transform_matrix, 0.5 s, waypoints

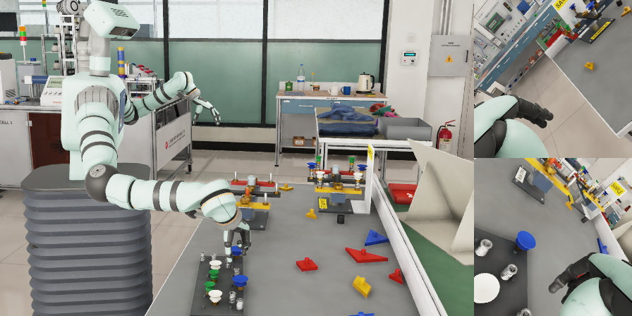R 408 -553 867, 0 2 -100, 71 70 1, 27, tips 13 12 104, 13 67 105, 5 37 63. L 400 410 1039, 0 0 -100, -98 17 0, 81, tips 13 10 103, 18 -89 104, 3 -90 105. Base. Camera 252 -1683 1382, 13 96 -23, 99 -13 1
right matrix: -0.702 0.712 0.003 0.408 0.712 0.702 0.016 -0.553 0.009 0.013 -1.000 0.867; gripper: 0.027; thumb: 0.013 0.012 0.104; index: 0.013 0.067 0.105; middle: 0.005 0.037 0.063
left matrix: -0.173 -0.985 0.001 0.400 -0.985 0.173 0.001 0.410 -0.001 -0.001 -1.000 1.039; gripper: 0.081; thumb: 0.013 0.010 0.103; index: 0.018 -0.089 0.104; middle: 0.003 -0.090 0.105
base: 0.000 0.000 0.000

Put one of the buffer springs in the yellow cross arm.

right matrix: -0.702 0.712 -0.001 0.408 0.712 0.702 0.006 -0.556 0.005 0.004 -1.000 0.864; gripper: 0.028
left matrix: -0.173 -0.985 0.001 0.400 -0.985 0.173 0.000 0.411 0.000 -0.001 -1.000 1.038
